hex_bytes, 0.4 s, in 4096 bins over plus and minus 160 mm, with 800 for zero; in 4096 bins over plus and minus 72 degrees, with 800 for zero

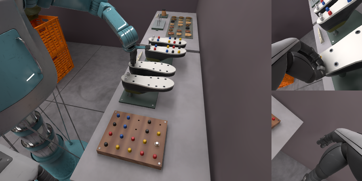R -199 346 96, 0 100 0, 94 0 -34, 96, tips 15 -12 123, 21 106 124, 4 106 125. L -21 464 724, 0 100 0, 0 0 -100, 9, tips 15 -35 124, 24 -59 125, 6 -58 125. Base. Camera 586, -1 68 73, 100 1 0

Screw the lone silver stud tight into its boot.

8008008008008008000008008008008008008008008008008057FA8087FE801D61FFF80F7BB7E07F382C7F78038147F8800800800
